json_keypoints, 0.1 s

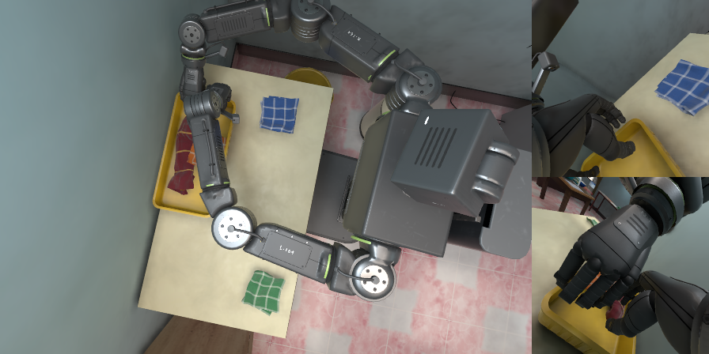R 602 -128 122, -1 14 -99, -6 99 14, 31, tips 13 18 105, 18 61 105, 3 61 105, -10 61 102, -23 63 92. L 527 -129 122, -1 14 -99, -6 99 14, 31, tips 13 -18 104, 18 -61 105, 4 -61 105, -10 -62 102, -24 -64 92. Base. Camera 330 114 995, 2 -7 -100, -96 -27 0
{"right": {"points": [603.1, -144.4, 240.9, 603.6, -153.0, 118.6, 600.5, -103.0, 125.5], "thumb": [12.5, 17.7, 104.6], "index": [17.7, 60.8, 105.3], "middle": [3.4, 61.1, 105.4], "ring": [-10.4, 61.5, 102.2], "little": [-23.0, 63.4, 91.9]}, "left": {"points": [528.5, -145.4, 240.7, 525.7, -103.6, 125.4, 528.9, -154.0, 118.3], "thumb": [12.7, -17.6, 104.4], "index": [17.9, -61.3, 105.5], "middle": [3.6, -61.1, 105.2], "ring": [-10.2, -61.5, 102.0], "little": [-23.6, -63.6, 91.7]}, "base": [0.0, 0.0, 0.000]}

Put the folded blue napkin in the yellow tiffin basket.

{"right": {"points": [594.0, -170.7, 245.4, 594.8, -189.3, 122.8, 590.9, -127.5, 129.2], "thumb": [12.6, 11.6, 104.6], "index": [17.7, 66.5, 105.3], "middle": [3.4, 66.7, 105.4], "ring": [-10.4, 67.1, 102.1], "little": [-23.0, 69.0, 91.8]}, "left": {"points": [520.3, -123.8, 244.4, 517.4, -81.5, 127.9, 521.4, -143.2, 122.0], "thumb": [12.8, -12.1, 104.4], "index": [17.9, -67.0, 105.4], "middle": [3.7, -66.7, 105.1], "ring": [-10.2, -67.1, 101.9], "little": [-23.6, -68.6, 91.7]}, "base": [0.0, 0.2, 0.000]}
